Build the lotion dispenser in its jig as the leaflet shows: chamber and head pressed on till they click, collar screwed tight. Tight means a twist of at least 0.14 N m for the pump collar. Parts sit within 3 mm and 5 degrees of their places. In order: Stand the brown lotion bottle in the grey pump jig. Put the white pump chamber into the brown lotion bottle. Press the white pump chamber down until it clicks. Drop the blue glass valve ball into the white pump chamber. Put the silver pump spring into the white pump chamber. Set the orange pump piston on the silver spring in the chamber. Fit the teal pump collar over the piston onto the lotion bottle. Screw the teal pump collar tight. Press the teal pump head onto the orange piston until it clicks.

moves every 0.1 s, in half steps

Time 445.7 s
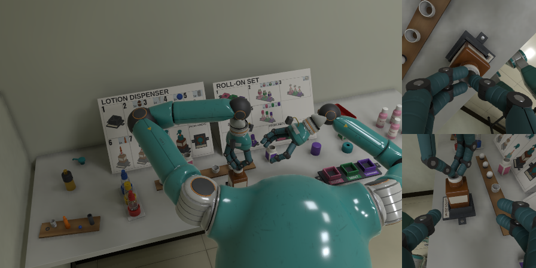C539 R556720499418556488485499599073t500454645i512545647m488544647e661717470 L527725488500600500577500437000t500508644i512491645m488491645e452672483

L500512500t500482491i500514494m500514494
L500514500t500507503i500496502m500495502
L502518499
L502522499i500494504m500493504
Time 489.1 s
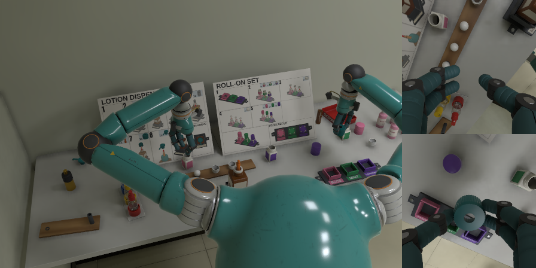C539 R628724536500600500564500577033t500474645i512524646m488524646e665685474 L481710495496600504565506424025t500522646i512480647m488480647e423668450

R437420468500450500500e485434509
R428430466500446500500e480440510
R419444462500448500500e477444509
R412460457498450501500e473460514
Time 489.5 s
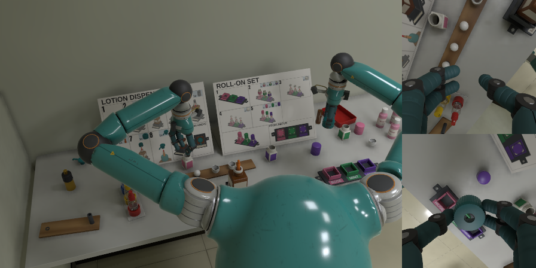C539 R611710528500600501530499596033t500474645i512524646m488524646e662671475 L481710495496600504565506424025t500522646i512480647m488480647e423668450

R406478456498452501500e469476518
R403494455500452500500e461496528
R402496456500452500500e459486525
R402500454498454501500e454482525
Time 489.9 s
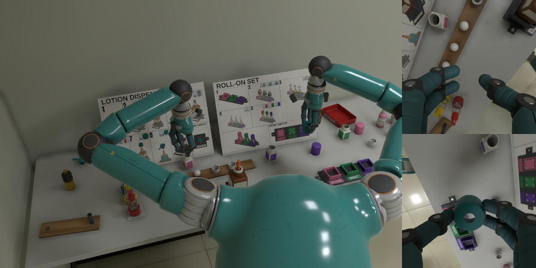C539 R590708518500600500493500600033t500474645i512524646m488524646e654667480 L481710495496600505565506424025t500522646i512480647m488480647e423667450

R402498454498454501500e448484526
R402502454500452500500e443496529
R402498454501452502500e438494528
R402502454500454500500
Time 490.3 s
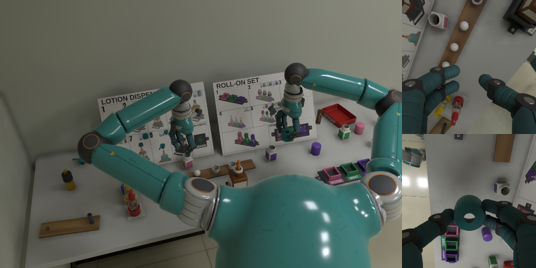C539 R569708508500600500458500591033t500474645i512524646m488524646e641665486 L481710495496600504565506424025t500522646i512480647m488480647e423668450

R403500455500454500500
R403500455500452500500
R403500455498452501500
R402500454498452501500
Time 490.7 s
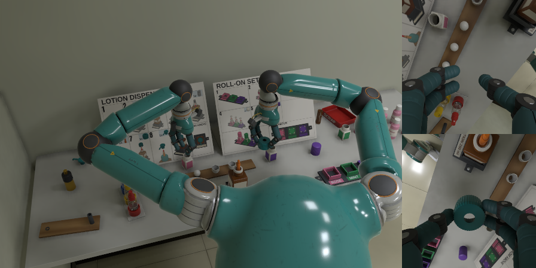C539 R548708498500600500429501570033t500474645i512524646m488524646e623665491 L481710495496600504565506424025t500522646i512480647m488480647e423668450

R404500452501450502500
R408502455501448502500
R423506465500460500500
R444510473500476500500
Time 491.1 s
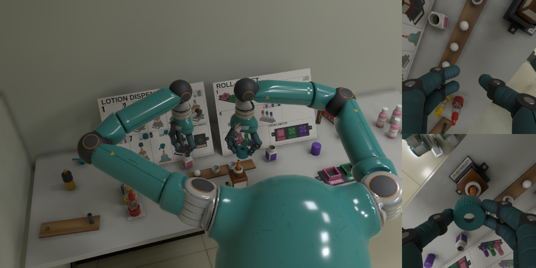C539 R529709489501600500410501543033t500474645i512524646m488524646e604665492 L480710495496600504565506424025t500522646i512480647m488480647e423668450

R471508487
R491502496
hold
hold
R504516500e505502501
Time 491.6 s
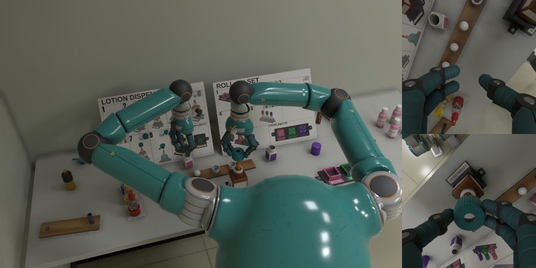C539 R527709488500600500409500541033t500474645i512524646m488524646e600665491 L481710495496600504564506424025t500522646i512480647m488480647e423668450

R506534499
R504542500
R501540502
R500532500
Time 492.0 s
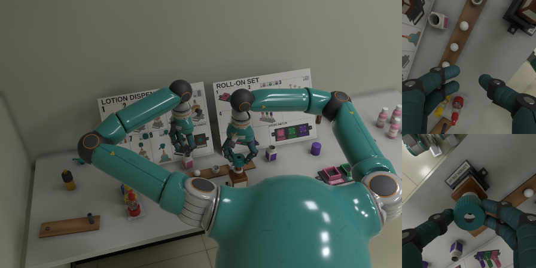C539 R528717488500600500409500541033t500474645i512524646m488524646e602669492 L481710495496600504565506424025t500522646i512480647m488480647e423668450

R500526500
R500524500
R500524500
R500524500
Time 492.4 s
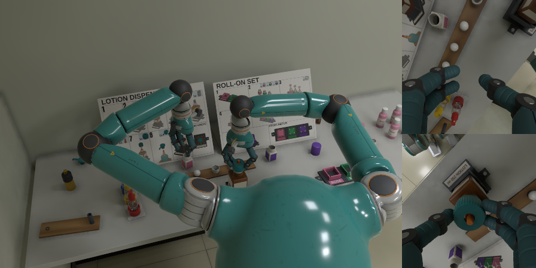C539 R528723487500600500409500541033t500474645i512524646m488524646e602672493 L481710495496600504565506424025t500522646i512480647m488480647e423668450

R500522500
R500514500
hold
hold
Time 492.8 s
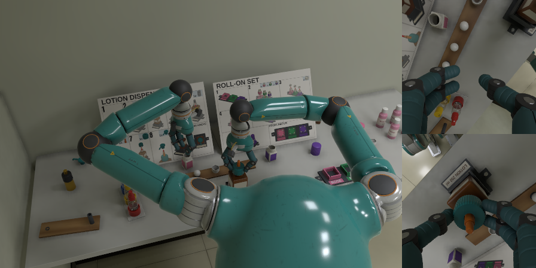C539 R528726487500600500409500541033t500474645i512524646m488524646e602674493 L481710495496600504565506424025t500522646i512480647m488480647e423668450

hold
R500500500500512500500
R500502500500534500500
R500502500500556500500
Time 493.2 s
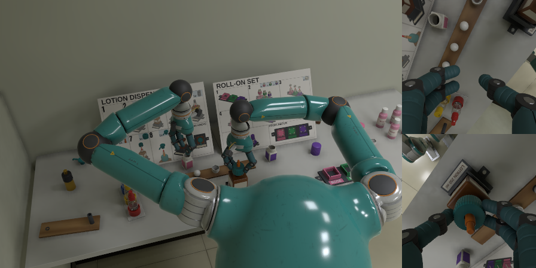C539 R528726487500600500417500556033t500474645i512524646m488524646e602674493 L481710495496600504565506424025t500522646i512480647m488480647e423668450

R500502500500574500500
R500502500498584501500
R500504500498588501500
R500504500500588500500
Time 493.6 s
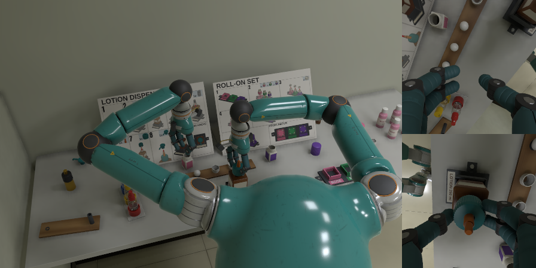C539 R528727487500600500466500594033t500474645i512524646m488524646e602673493 L481710495496600504564506424025t500522646i512480647m488480647e423668450

R500504500500588500500
R499504498500588500500
R499504498500588500500
R499502498498588501500
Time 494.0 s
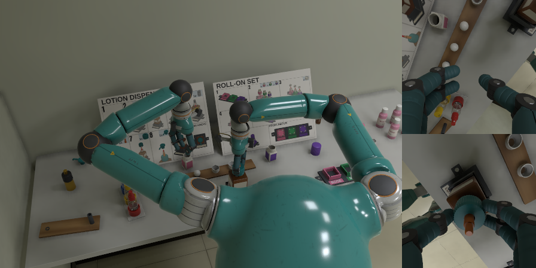C539 R528727487500600501531499595033t500474645i512524646m488524646e602671493 L481710495496600504564506424025t500522646i512480647m488480647e423668450

R500502500498588501500
R498502501500588500500
R498502501500590500500
R499502498498588501500
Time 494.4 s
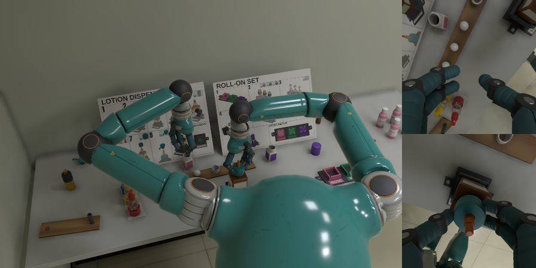C539 R528727488500600501578499562033t500474645i512524646m488524646e602670493 L481710495496600504564506424025t500522646i512480647m488480647e423668450

R500502500498588501500
R500502500500588500500
R498502501500588500500
R500502500498588501500
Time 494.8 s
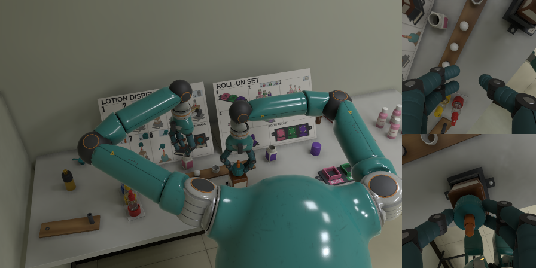C539 R528727488501600500600499501033t500474645i512524646m488524646e602668492 L481710495496600504565506424025t500522646i512480647m488480647e423668450

R500502500498588501500
R500502500500588500500
R500502500500588500500
R500502500500588500500
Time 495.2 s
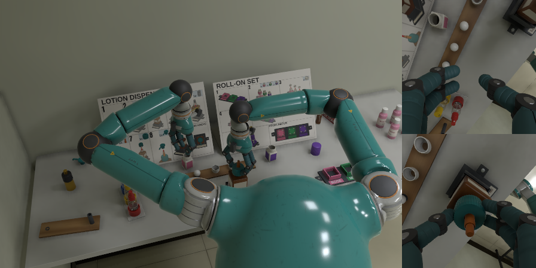C539 R528727488500600500579500439033t500474645i512524646m488524646e602666492 L481710495496600504565506424025t500522646i512480647m488480647e423668450

R500502500500588500500
R500502500500588500500
R500502500500588500500
R500500500501590502500
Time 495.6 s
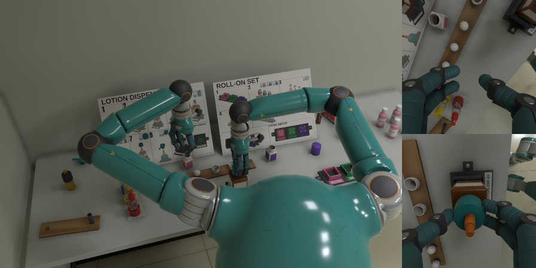C539 R528727488501600500525500403033t500474645i512524646m488524646e602663491 L481710495496600504565506424025t500522646i512480647m488480647e423668450

R500500500500590500500
R500502500498588501500
R500502500498588501500
R502502499500588500500
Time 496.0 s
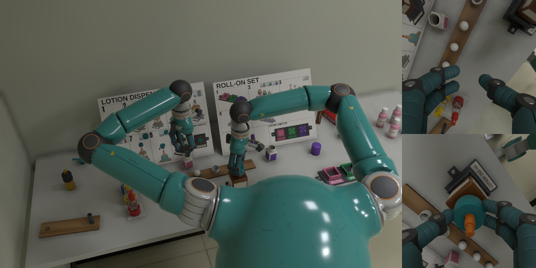C539 R528728488500600500452500412033t500474645i512524646m488524646e602660490 L481710495496600504565506424025t500522646i512480647m488480647e423668450

R500502500500588500500
R500502500500580500500
R500502500500568500500
R500500500500546500500
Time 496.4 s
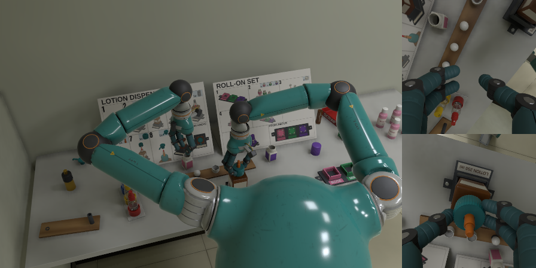C539 R528728488500600500413500450033t500474645i512524646m488524646e602657489 L481710495496600504565506424025t500522646i512480647m488480647e423668450

R500500500500520500500
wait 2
R500498500500500500500t500510497i500493498m500492498
R500498500500496500500t500503499i500498499m500497499
R500498500500478500500t500499500i500501500m500501500
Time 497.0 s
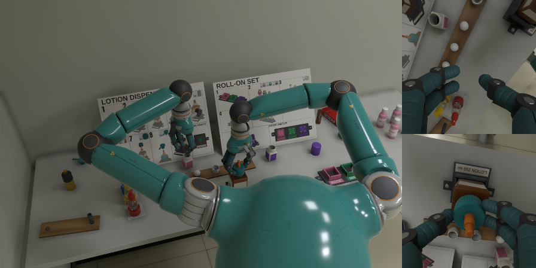C539 R528727488500600500411500453034t500473645i512524646m488524646e601657489 L481710495496600504565506424025t500522646i512480647m488480647e423668450

R500498500500456500500t500498500i500502500m500502500
R500498500500430500500t500497500i500503500m500503500
R498500501500408500500t500496500i500504500m500504500
R498502501500398500500m500504500
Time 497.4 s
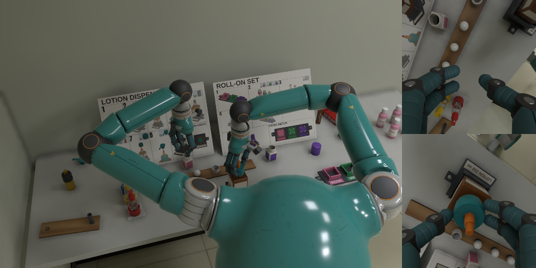C539 R528727488500600500444500417040t500470645i512527646m488527646e602660490 L481710495496600504564506424025t500522646i512480647m488480647e423668450

R498500501500398500500i500503500m500504500
R500500500500398500500i500503500
R500500500502396499500
R500500500502396499500
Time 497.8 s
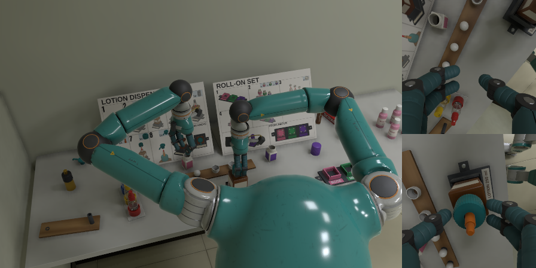C539 R528727488500600500508500400045t500468645i512530646m488531647e602664491 L481710495496600504565506424025t500522646i512480647m488480647e423668450

R497500499500398500500
R499500498500398500500
R499500498500396500500
R500500500502396499500
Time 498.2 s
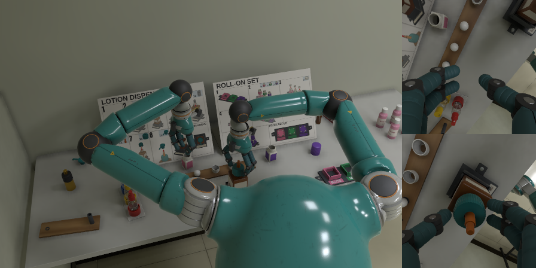C539 R527727488500600500582499442046t500468645i512531646m488531647e602668492 L481710495496600504565506424025t500522646i512480647m488480647e423668450

R500502500502398499500
R499502498500398500500
R501500497500396500500e498506501
R502498499500396500500
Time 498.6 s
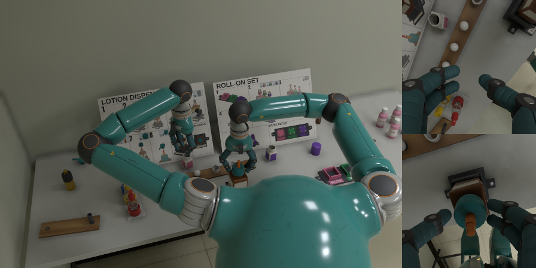C539 R527727487501600500599499516046t500468645i512531646m488531647e602670493 L481710495496600504565506424025t500522646i512480647m488480647e423668450

R500500500500400500500
R500502500500420500500
R500500500502442499500
R500498500502468499500
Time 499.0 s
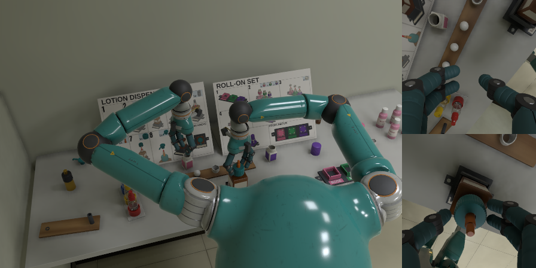C539 R527727487501600500572499570046t500468645i512531646m488531647e602672493 L481710495496600504565506424025t500522646i512480647m488480647e423668450

hold
R500500500
hold
Rt500503500i500496500m500496500
Rt500504500m500495500
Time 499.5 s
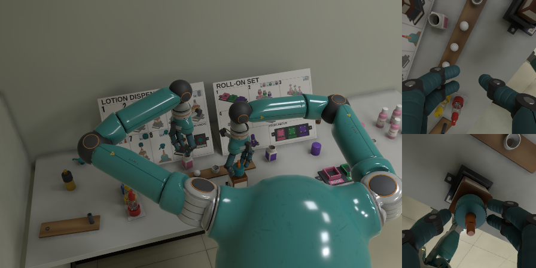C539 R527727487501600501568499573045t500468645i512531646m488531647e601672493 L481710495496600504564506424025t500522646i512480647m488480647e423668450

Rt500504500i500496500m500495500
Rt500504500i500496500m500495500
Rt500504500i500496500m500495500
Rt500499500i500496500m500500501
R500502500t500502499i500498499m500498499
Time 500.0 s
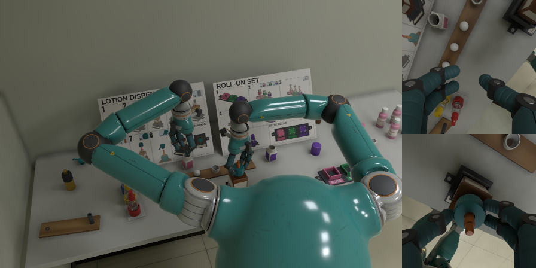C539 R528727487501600501569499573037t500471645i512526647m488526647e601672493 L481710495496600504564506424025t500522646i512480647m488480647e423668450

R500504500t500508498i500495499m500494498
Rt500512497i500493498m500491497
R500504500m500492498
Rt500511497i500492498m500491498
Rt500511497i500491498
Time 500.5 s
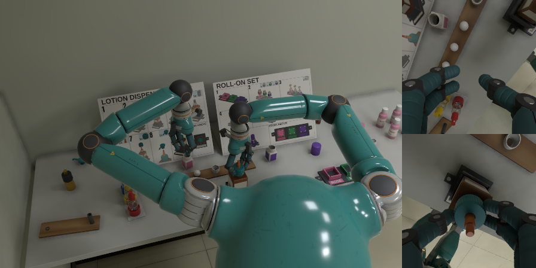C539 R528728487501600501569499573034t500474645i512526646m488525646e602672493 L481710495496600504565506424025t500522646i512480647m488480647e423668450

R500504500500502500500t500512497m500490498
R500504500498520501500
R498502501498544501500
R498502501500566500500i500490498
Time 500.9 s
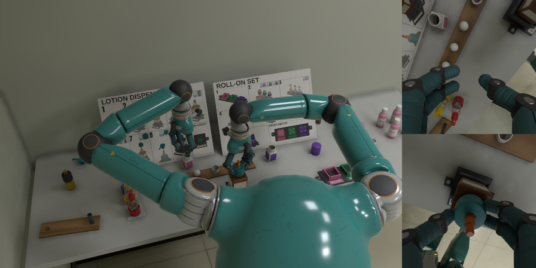C539 R527728487500600500583500556034t500474645i512526646m488525646e602672493 L481710495496600504565506424025t500522646i512480647m488480647e423668450

R500504500500582500500
R500504500500590500500
R501502502500592500500
R501502502499590503500
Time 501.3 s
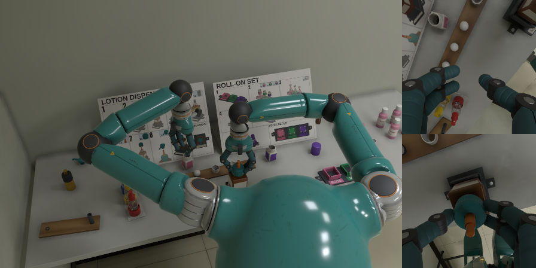C539 R527728488501600501600500493034t500474645i512525646m488525646e601670493 L481710495496600504565506424025t500522646i512480647m488480647e423668450

R500502500499590503500
R500504500500590500500
R500502500500590500500
R500502500500590500500
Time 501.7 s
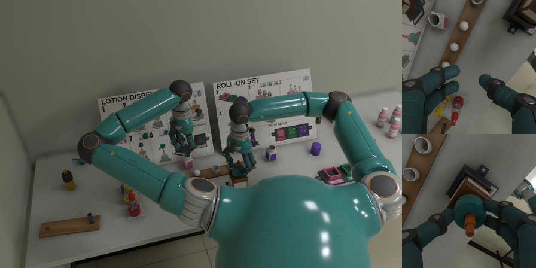C539 R527728488500600501579500439034t500474645i512525646m488525646e602668492 L481710495496600504565506424025t500522646i512480647m488480647e423668450

R500502500501590502500
R500502500501590502500
R500502500499590503500
R501502502498590501500
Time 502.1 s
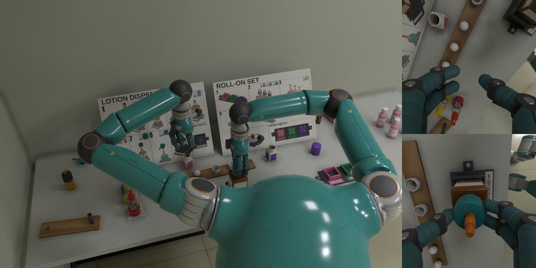C539 R528728488500600501515501401034t500473645i512525646m488525646e602666492 L481710495496600504564506424025t500522646i512480647m488480647e423668450

R502502499500590500500
R502502499500590500500
R502502499501590502500
R500502500501590502500
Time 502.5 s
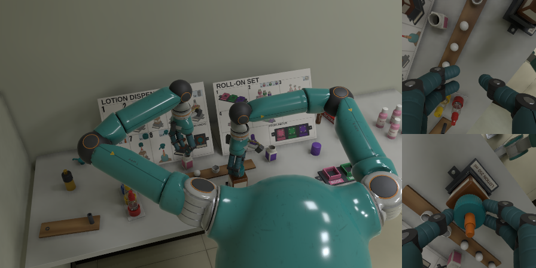C539 R528728488501600501450502413034t500473645i512525646m488525646e602664491 L481710495496600504565506424025t500522646i512480647m488480647e423668450

R500502500501590502500
R500502500500580500500
R500500500498564501500
R500500500500540500500
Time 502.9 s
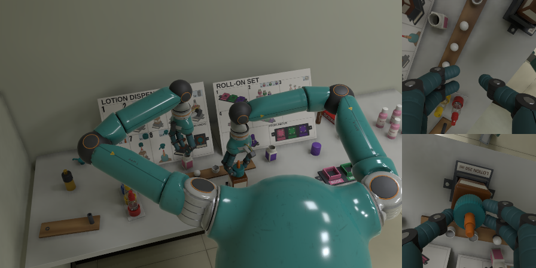C539 R528728488501600501412501452034t500474645i512525646m488525647e601661490 L481710495496600504565506424025t500522646i512480647m488480647e423668450

R502502499500518500500
hold
R500500500
R500500500500500500500i500492498
Rt500506499i500496499m500496499
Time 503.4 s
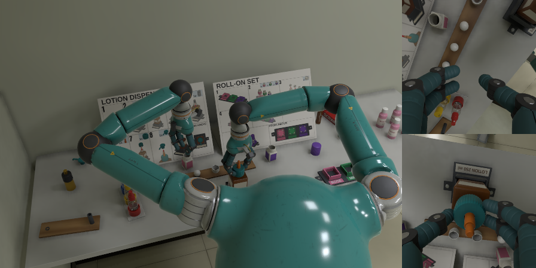C539 R528728488501600501410501456034t500473645i512525646m488525647e601661490 L481710495496600504565506424025t500522646i512480647m488480647e423668450

R500498500500498500500t500499500i500501500m500501500
R500498500500484500500t500498500i500502500m500502500
R498498501500464500500t500497500i500503500m500503500
R499500503500436500500t500497500i500504500m500504500
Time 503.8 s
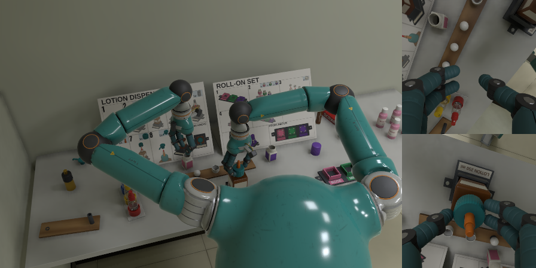C539 R528728488501600501421501439040t500471645i512528646m488527647e602661491 L481710495496600504565506424025t500522646i512480647m488480647e423668450

R500500500500410500500t500497500
R500500500501396497500m500504500
R500500500501392497500
R498500501499392498500t500499500i500501500
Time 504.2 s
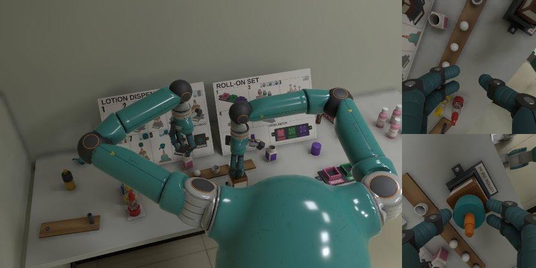C539 R528728488501600501476501403045t500468645i512530646m488531647e602665492 L481710495496600504565506424025t500522646i512480647m488480647e423668450

R498500501499392498500
R498500501500392500500
R499500498500392500500
R499500498499390498500
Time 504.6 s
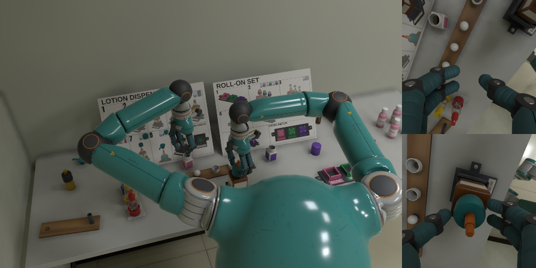C539 R528728488501600501562500422046t500468645i512531646m488532647e602669492 L481710495496600504565506424025t500522646i512480647m488480647e423668450

R499500498501390497500
R500500500501392497500
R500500500499392498500
R500500500499392498500
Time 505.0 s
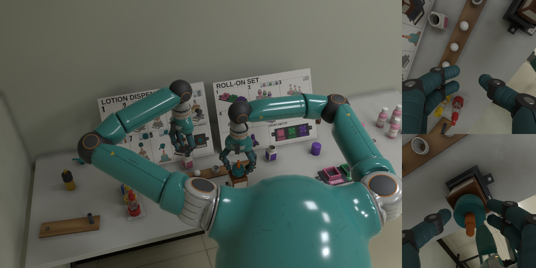C539 R527727488501600501600499492046t500468645i512531646m488532647e601671493 L481710495496600504565506424025t500522646i512480647m488480647e423668450

R499502498500392500500
R499500498500392500500
R502500499499390498500
R502500499499390498500
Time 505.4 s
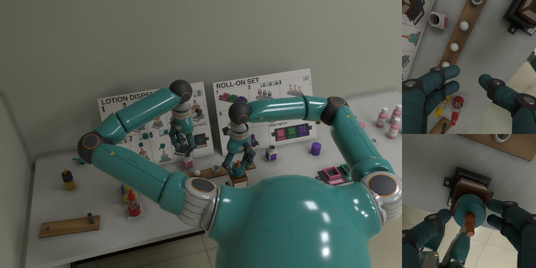C539 R528728487501600501574498567046t500468645i512531646m488532647e601674493 L481710495496600504565506424025t500522646i512480647m488480647e423668450

R500500500499392498500
R500500500499392498500
R502500499499392498500
R502500499500406500500e500500500
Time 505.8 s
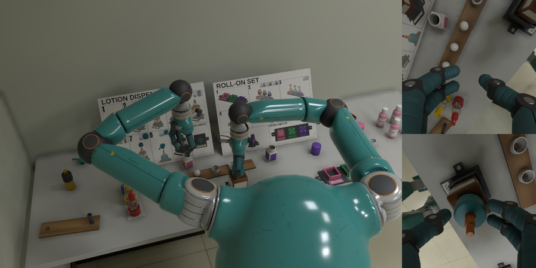C539 R528727487501600501504499600046t500468645i512531646m488532647e601676493 L481710495496600504565506424025t500522646i512480647m488480647e423668450

R500500500500428500500
R500500500500456500500
R500502500500480500500
hold
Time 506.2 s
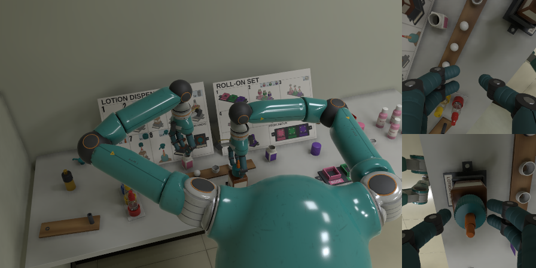C539 R528728487501600501475499597046t500468645i512531646m488532647e601676493 L481710495496600504565506424025t500522646i512480647m488480647e423668450

hold
Rt500505500i500496500m500495500
hold
Rt500505500i500496500m500495500
Rt500505500i500496500m500495500
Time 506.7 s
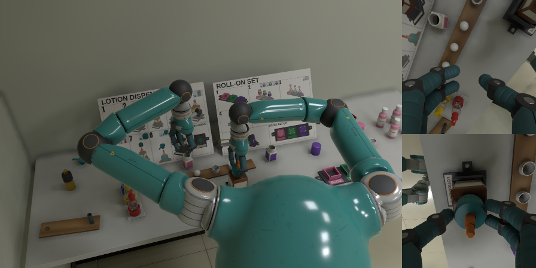C539 R528728487501600501476499597038t500472645i512527646m488527647e601676493 L481710495496600504564506424025t500522646i512480647m488480647e423668450

Rt500505500i500496500m500495500
R500502500t500501500i500501500m500499500
R500504500t500509497i500494498m500493498
R500506500t500517494i500487497m500486496
R500506500t500523491i500483495m500482494
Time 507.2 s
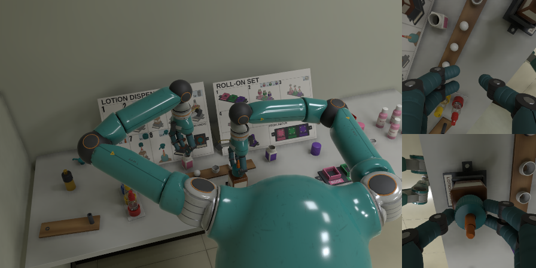C539 R528728487501600501476499597034t500475645i512525646m488526646e601676493 L481710495496600504564506424025t500522646i512480647m488480647e423668450

hold
Ri500483495m500482494
Rt500522492m500482495
R500506500500506500500
R500504500500526500500
